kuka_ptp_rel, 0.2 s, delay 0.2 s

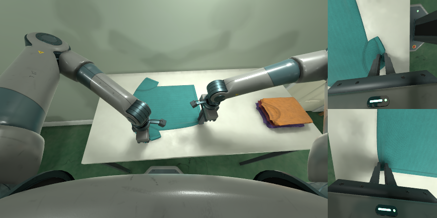R joints 92 42 -124 128 -111 64 -3, 440 -210 14, 1 0 -100, 100 6 1, 15. L joints 88 21 -123 138 62 -70 36, 339 88 14, 0 0 -100, -100 -5 0, 16. Torso joints 725. Base. Head 0 57. Camera 123 -1 636, 54 0 -84, 0 -100 0

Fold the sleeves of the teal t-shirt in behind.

R: PTP_REL {A1 0.05, A2 0.05, A3 0.05, A4 -0.30, A5 0.23, A6 -0.04, A7 -0.40}
R: GRIP(5.5)
L: PTP_REL {A1 0.04, A2 -0.40, A3 0.11, A4 -0.27, A5 0.23, A6 -0.52, A7 0.54}
L: GRIP(5.4)
